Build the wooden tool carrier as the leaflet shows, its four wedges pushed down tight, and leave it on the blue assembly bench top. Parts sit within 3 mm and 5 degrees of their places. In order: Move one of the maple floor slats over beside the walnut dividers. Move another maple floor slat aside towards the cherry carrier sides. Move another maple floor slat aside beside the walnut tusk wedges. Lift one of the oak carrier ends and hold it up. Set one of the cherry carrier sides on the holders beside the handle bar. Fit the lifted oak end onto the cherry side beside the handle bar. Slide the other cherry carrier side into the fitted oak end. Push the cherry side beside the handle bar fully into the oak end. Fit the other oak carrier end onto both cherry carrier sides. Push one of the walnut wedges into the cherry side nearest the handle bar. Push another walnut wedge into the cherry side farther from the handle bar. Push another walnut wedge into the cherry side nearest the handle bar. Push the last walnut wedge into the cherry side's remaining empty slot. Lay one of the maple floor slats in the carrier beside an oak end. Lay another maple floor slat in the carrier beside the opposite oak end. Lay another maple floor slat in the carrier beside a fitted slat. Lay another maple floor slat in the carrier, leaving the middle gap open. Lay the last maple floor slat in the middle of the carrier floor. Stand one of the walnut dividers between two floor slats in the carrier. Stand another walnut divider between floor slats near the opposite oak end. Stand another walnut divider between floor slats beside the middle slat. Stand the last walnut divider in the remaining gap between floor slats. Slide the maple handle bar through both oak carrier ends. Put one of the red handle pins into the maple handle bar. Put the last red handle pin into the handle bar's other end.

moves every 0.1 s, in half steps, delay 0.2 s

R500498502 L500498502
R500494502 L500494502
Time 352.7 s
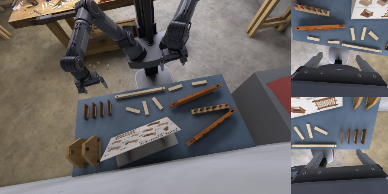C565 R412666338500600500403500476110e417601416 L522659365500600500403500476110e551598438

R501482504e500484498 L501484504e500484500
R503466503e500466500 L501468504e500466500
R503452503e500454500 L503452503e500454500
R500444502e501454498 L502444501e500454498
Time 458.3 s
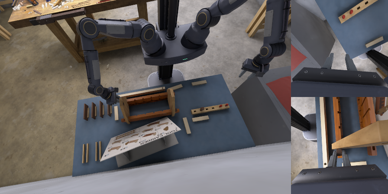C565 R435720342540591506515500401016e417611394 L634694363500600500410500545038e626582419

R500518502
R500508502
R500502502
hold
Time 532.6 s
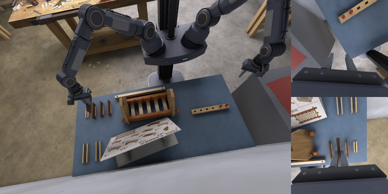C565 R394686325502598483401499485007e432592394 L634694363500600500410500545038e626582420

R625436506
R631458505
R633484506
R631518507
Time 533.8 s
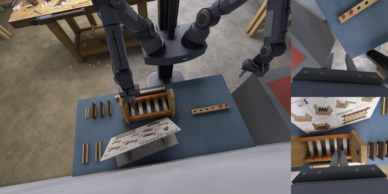C565 R464697328502599483401500485007e453582388 L634694363500600500410500545038e626582420

R479554499
R485526499
hold
R498500500
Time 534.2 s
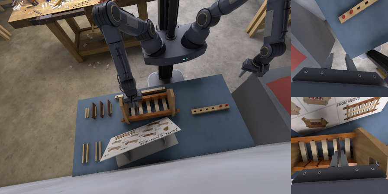C565 R463711327503599483401500485007e452588381 L634694363500600500410500545038e626582420

R499498502
hold
R496500501
R490504500498500500500
R490504500
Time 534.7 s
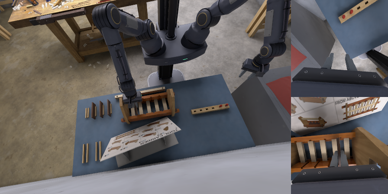C565 R462712327502598483401500485007e451589380 L634694363500600500410500545038e626582420

hold
R498498500
hold
hold
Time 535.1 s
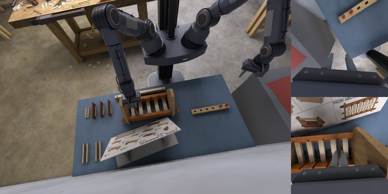C565 R460713327502598482401500485007e451590380 L634694363500600500410500545038e626582420

hold
hold
R500500502
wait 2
R498498500
hold
R499500502
R500508502
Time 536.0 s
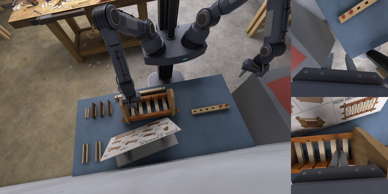C565 R460713327502598482401500485007e450590380 L634694363500600500410500545038e626582420

R500518502
R500534502498500500500
R499544502
R499550502
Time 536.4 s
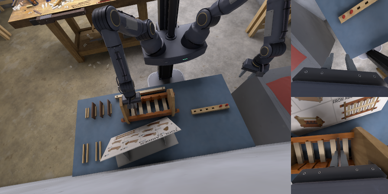C565 R460715327502598482401500485007e451591379 L634694363500600500410500545038e626582420

R500546500
R499534502
R499520502
R499508502
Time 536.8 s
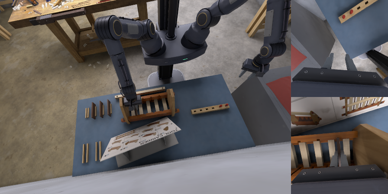C565 R460726327502598482401499485007e452598371 L634694363500600500410500545038e626582420

hold
R499502502
hold
R499502502500500500531
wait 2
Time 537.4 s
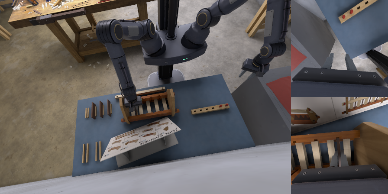C565 R460728327502598482401499485007e452599370 L635694363500600500410500545038e626582420

hold
hold
hold
R500494502
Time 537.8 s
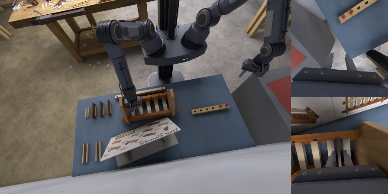C565 R460728327502598482401499485038e452599370 L634694363500600500410500545038e626582420

R499478504
R500456508
R498426515
R499398521
